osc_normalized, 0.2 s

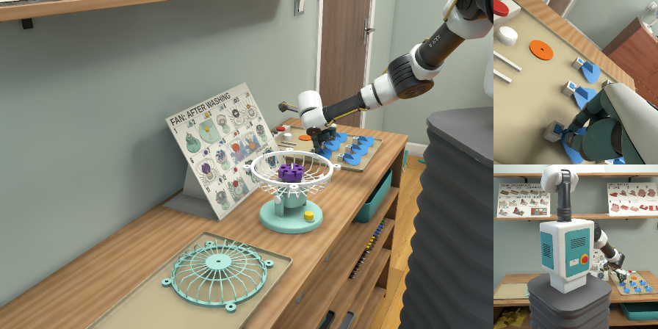R 154 -736 39, -5 -6 -100, -64 -76 8, 0, tips 15 41 124, 16 54 125, 6 44 71, -10 40 63, -21 39 57. Base. Camera 602 651 627, -13 -90 -41, -99 15 -2

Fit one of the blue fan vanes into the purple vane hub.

[0.001, -0.004, 0.025, 0.000, 0.000, 0.000, 1.00, 0.000, 0.000, 0.000, 0.000, 0.000, 0.000, 0.000, 0.000, -0.007, 0.000, -0.001, -0.013, 0.004, 0.000, -0.008, 0.000, 0.000, 0.000]
